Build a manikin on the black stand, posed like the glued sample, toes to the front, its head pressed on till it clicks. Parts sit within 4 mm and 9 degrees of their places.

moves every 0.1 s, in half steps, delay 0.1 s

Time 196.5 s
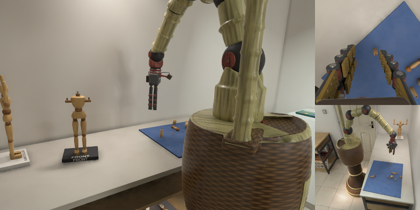C513 R500580578496600499519502598045e538442509

R586536564503516496500
R586536564502516499500
R585536562502516499500
R584536565502516499500
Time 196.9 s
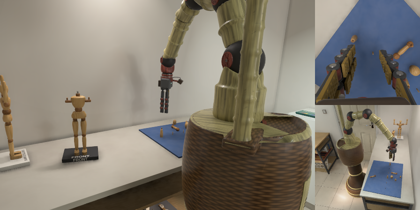C513 R516587590498600499528502596045e543447516

R584534565504516498500
R584534565504516498500
R585536562501514497500
R584536563501514497500
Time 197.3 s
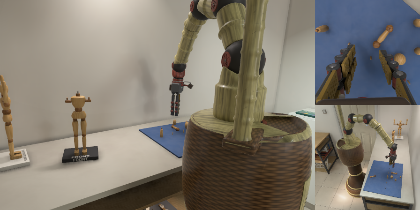C513 R533595603498600500539501592045e551456525

R580536560504514498500
R562532547504512498500
R541526528502508499500
R520518512502504499500
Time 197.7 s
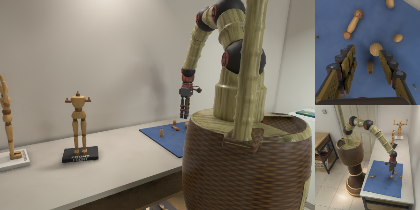C513 R549603616499600500548501588045e559469535

R509510504
R502504499
hold
hold
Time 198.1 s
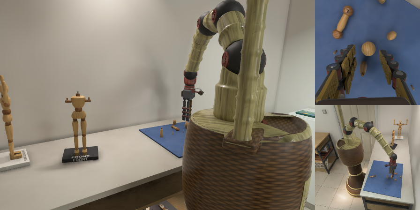C513 R551606618499600500549500587045e560471536

hold
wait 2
R497496495
R496496493
hold
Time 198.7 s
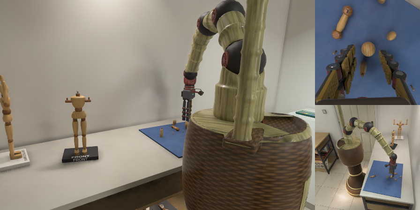C513 R551606618499600500549500587045e560471535

R500494496
hold
hold
R506518499502500499500
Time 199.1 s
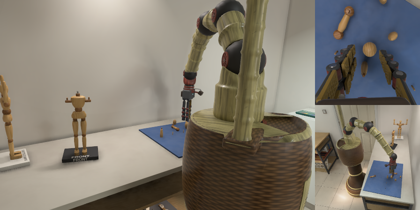C513 R550606617499600500549500587045e560471535

R509538500
R508552498
R503542501502500499460
R499528498502500499460
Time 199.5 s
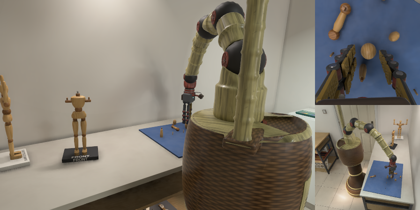C513 R551613618499600501549500587045e560476537

R500516496500500500460
R500504496
hold
R499494498502500499460
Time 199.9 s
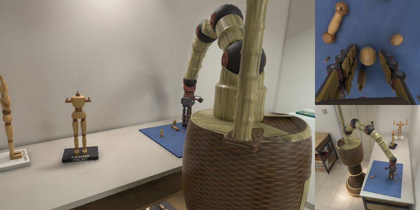C513 R551618618500600500549500587042e560479538

R501496497502500499465
hold
hold
hold
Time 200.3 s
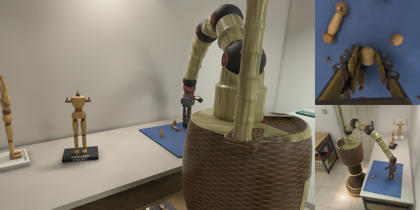C513 R551618618500600501549499587031e559479538

hold
R487474488
R473452478500502500500
R448438459500504500500
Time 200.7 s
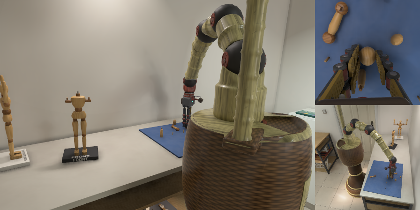C513 R550615617500600501549499587030e558475536

R431442443498504501500
R417446434498504501500
R416446437498504501500
R418448436498504501500
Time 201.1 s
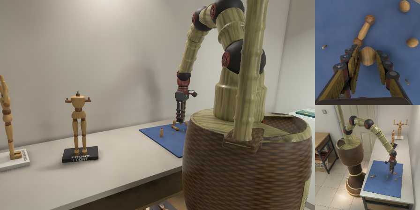C513 R536604606500600502551499586030e550462528

R419448438498504501500
R418446436498504501500
R418448436498504501500
R416446437498506501500
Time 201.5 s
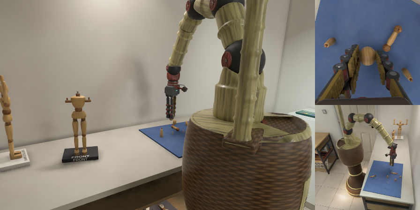C513 R520595594500600502554499584030e542451519

R416448437
R416446437500504500500
R418448436500504500500
R418446436498504501500
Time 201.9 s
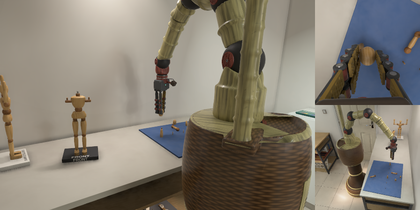C513 R505586583500600502556499583030e537445512

R418448436498504501500
R416448437498504501500
R416448437498504501500
R416446437498506501500
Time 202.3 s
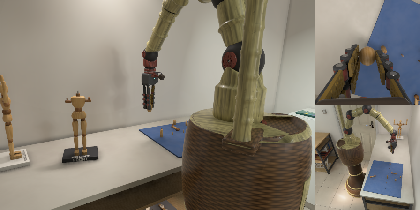C513 R488576570500600502558499581030e530438502

R416446437
R416446437500504500500
R418448436500504500500
R419448438498506501500
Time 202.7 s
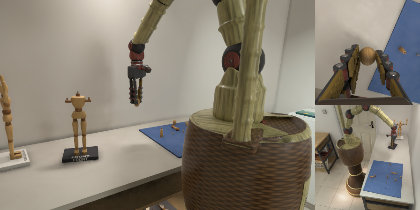C513 R472566558500600502561499579030e525433493

R419448438
R417446439499504503500
R417448439501504502500
R417446439500504500500
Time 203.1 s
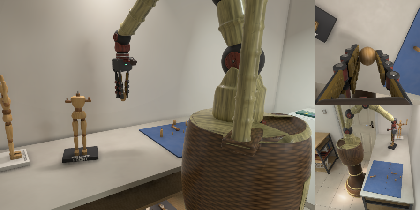C513 R455557545500600501563499577030e520429485

R419448438498504501500
R419450438498506501500
R419448438
R419448438500504500500
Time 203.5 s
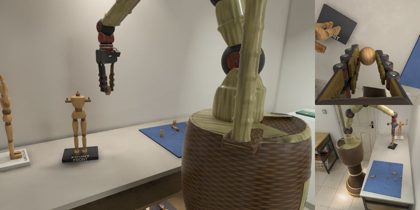C513 R436546531500600501567499575030e513427476

R420448440501504502500
R421450441499504503500
R426454443499504503500
R441466454498504501500
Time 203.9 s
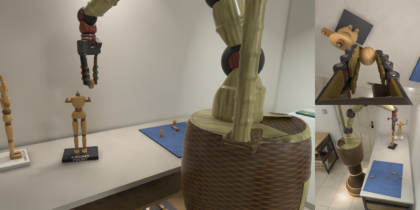C513 R422537520500600502568499573030e508428472

R459482467
R478496484
R492504493
hold
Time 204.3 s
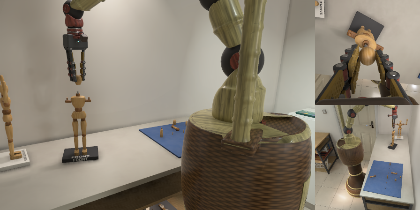C513 R412533513500600501569499572030e503430469

hold
hold
hold
hold
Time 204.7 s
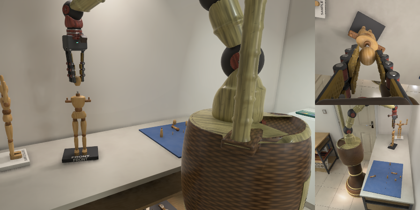C513 R411534512500600501569499572030e502430469

hold
hold
R506496504
R507496505
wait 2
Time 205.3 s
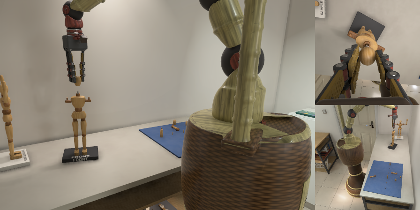C513 R412534513500600501569499572030e503430470

hold
R502506499
R500514500499500503500
R500518500
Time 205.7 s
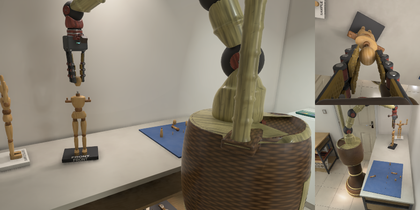C513 R411536513499600501569500572030e502431470

R501514502
R503510501
R504508500
R504506498
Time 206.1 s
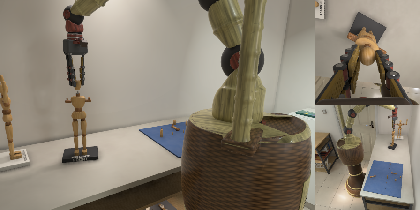C513 R411539513499600501569500572030e502432470

R504504498
R504504500
R503504501
R503504501
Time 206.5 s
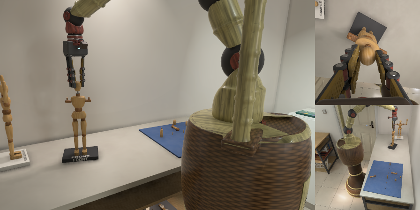C513 R411540513499600501569500572030e501432470

R503504501
hold
hold
hold
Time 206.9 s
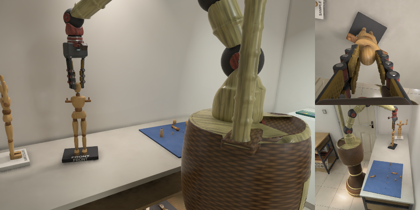C513 R411541513499600501569500572030e501432471

R504504500
R504512500
R504520500
R503518501
R504524500
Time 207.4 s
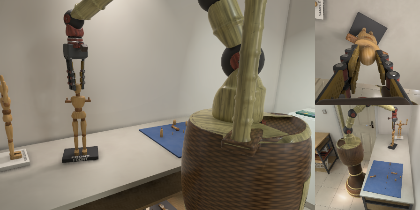C513 R411543513498600501569501572030e500433471

R504528500
R504528500
hold
hold
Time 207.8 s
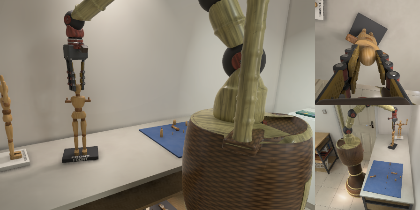C513 R411544513498600501569501572030e500434471

hold
hold
R505508497
R507496496
R506488499
